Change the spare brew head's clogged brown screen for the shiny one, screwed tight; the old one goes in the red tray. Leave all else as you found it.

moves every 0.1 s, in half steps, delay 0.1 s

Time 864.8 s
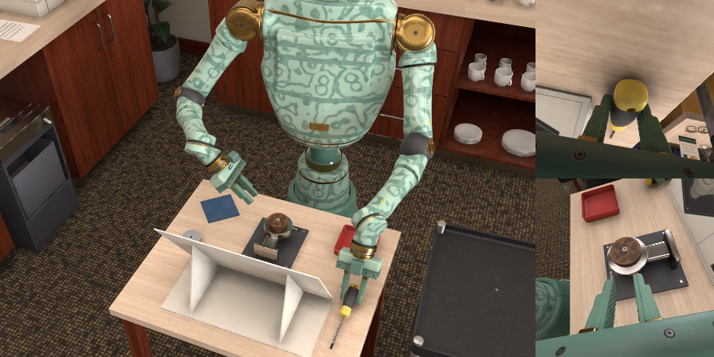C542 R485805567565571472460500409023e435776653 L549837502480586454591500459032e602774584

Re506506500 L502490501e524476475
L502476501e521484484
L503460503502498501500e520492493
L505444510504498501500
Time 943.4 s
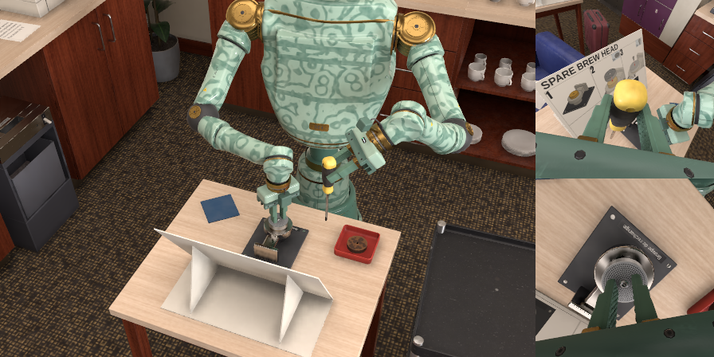C542 R503817558500600500587500550019e450762608 L530742519420557485480499598032e619752568

R500498500500388500500e504504501
R500498500501388498500
R499500502501386498500
R499500502500388500500
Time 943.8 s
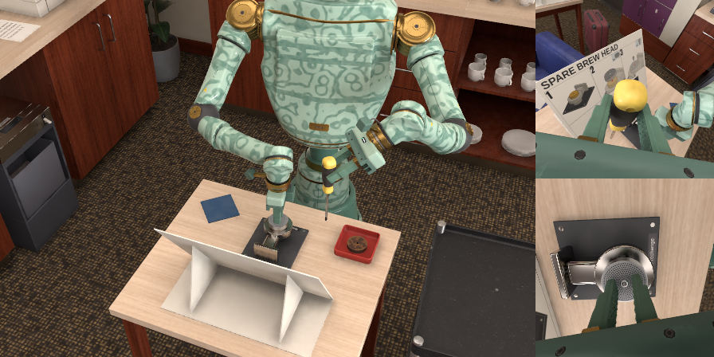C542 R503817558500600500521500598019e450762608 L530742519420557485480499598032e619752568

R502500501500388500500
R502498501501386498500
R500498500501388498500e501504503
R498500499501388498500
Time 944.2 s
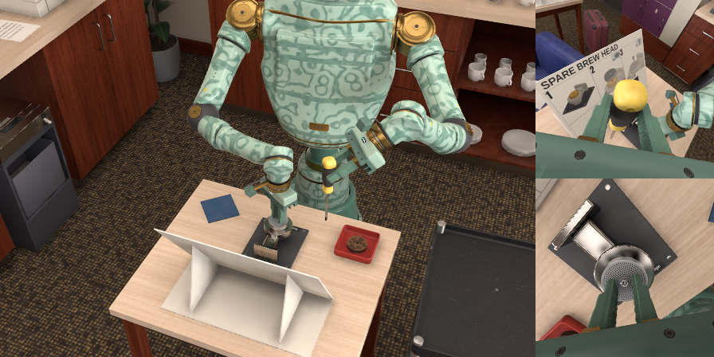C542 R503817558500600500442500581019e450762608 L530742519420557485480499598032e619752568

R499500502500388500500
R499498502500388500500
R500498500501388498500
R500500500501388498500
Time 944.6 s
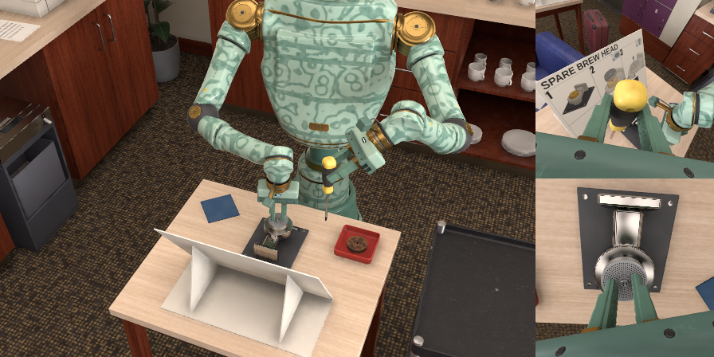C542 R503817558500600500400500501019e450762608 L530742519420557485480499598032e619752568

R499500502501386498500
R499498502501388498500e503504503
R502498501501396498500
R502500501500434500500
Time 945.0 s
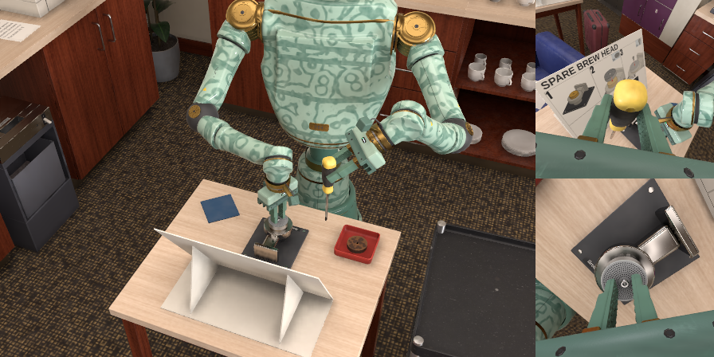C542 R502817558500600500425500434019e450762608 L530742519420557485480499598032e619751568

R500500500500476500500
hold
hold
R499500502500546500490
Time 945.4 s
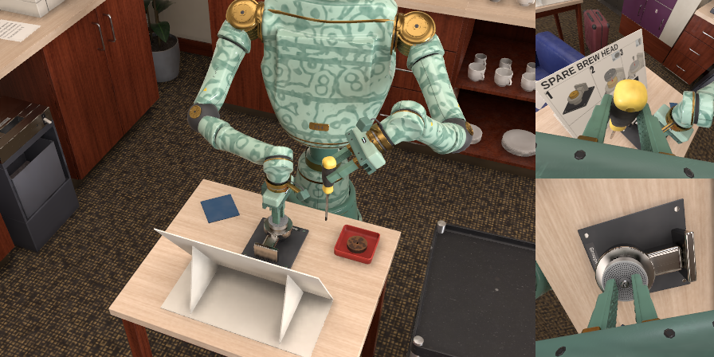C542 R503817558500600500457500410019e450762608 L530742519420557485480499598032e619751568

R501500503499592502500
R501500503499610502497
R501500503499612502500
R501500503499614502500e501504503
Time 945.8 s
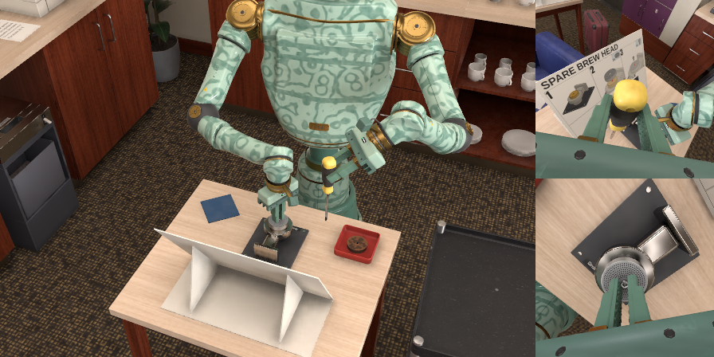C542 R503817558500600500423500436009e450762608 L530742519420557485480499598032e619751568

R501500503499612502500
R501500503499612502500
R501500503497612501500
R501500503497612501500
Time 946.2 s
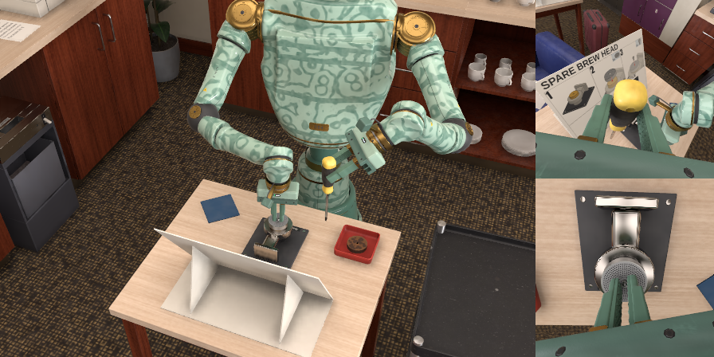C542 R503817558500600500403500525009e450762608 L530742519420557485480499598032e619751568

R501500503500614500500
R501500503500612500500e504506501
R501500503500612500500
R501500503499612502500
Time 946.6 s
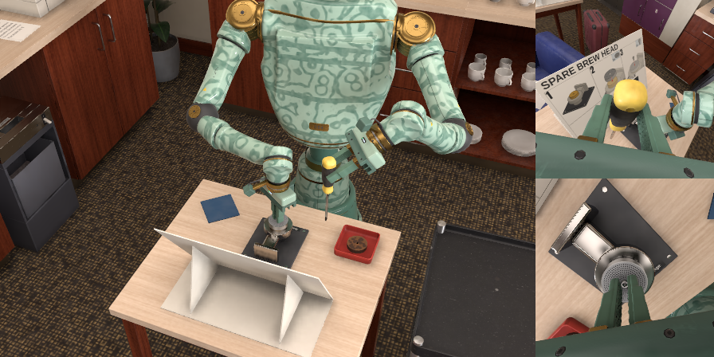C542 R502817558500600500454500589009e450762608 L530742519420557485480499598032e619752568

R502500501499614502500
R502500501500614500500
R502500501500612500500
R502500501500612500500e503504503
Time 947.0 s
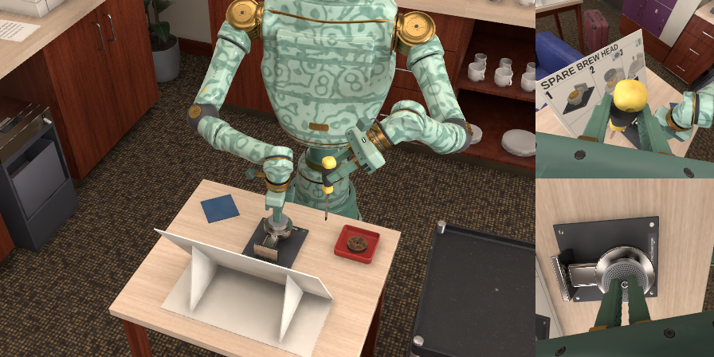C542 R502817558500600500535500594009e450762608 L530742520420557484480499598032e619752568

R502500501499612502500
R502500501499614502500
R502500501497612501500
R502500501498614499500
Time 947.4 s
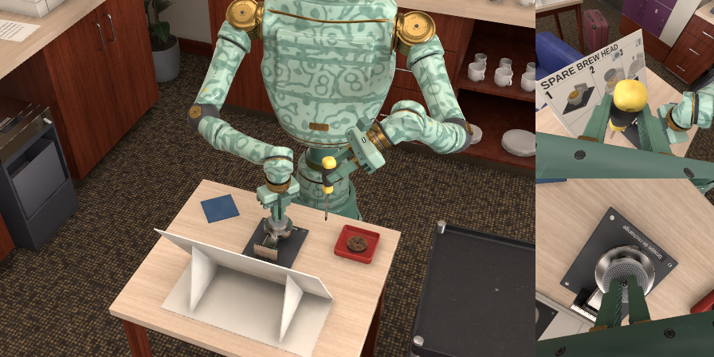C542 R503817558500600501593500537009e451762608 L530742520420557484480499598032e619751568

R502500501498612499500
R502500501500612500500e503506503
R502500501499612502500
R502500501499612502500
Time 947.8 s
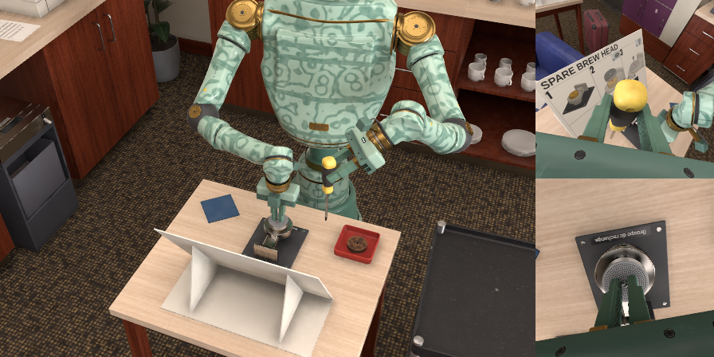C542 R503817558500600500590500456009e451762608 L530742520420557485480499598032e619752568

R502500501497604501500
R500500500498566499500
R500498500500524500514
R500496500500504500500
